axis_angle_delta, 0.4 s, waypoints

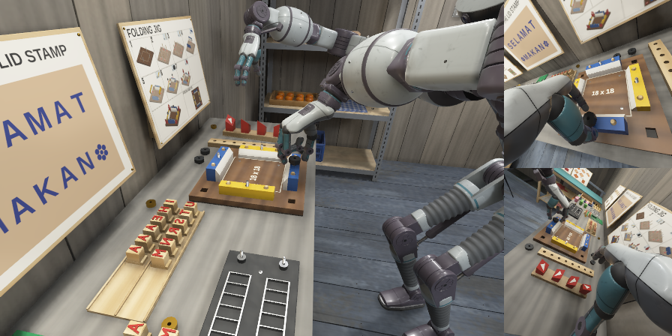R 716 -461 210, 0 1 -100, 49 87 1, 119, tips 22 -35 139, 30 150 140, 6 151 141. L 650 -21 91, 0 -1 -100, -99 -16 0, 27, tips 22 -26 154, 22 -90 155, 9 -55 88. Camera 893 695 479, -14 -86 -50, -99 15 1

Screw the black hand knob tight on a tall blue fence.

right thumb: 0.0 0.0 0.0; index: 0.0 0.0 0.0; middle: 0.0 0.0 0.0
left position: -1.7 -1.8 0.0; rotation: 0.69 -0.12 0.71 0.7; gripper: 2.6; thumb: -0.1 0.0 0.0; index: 0.0 0.0 0.0; middle: 0.0 0.0 0.4
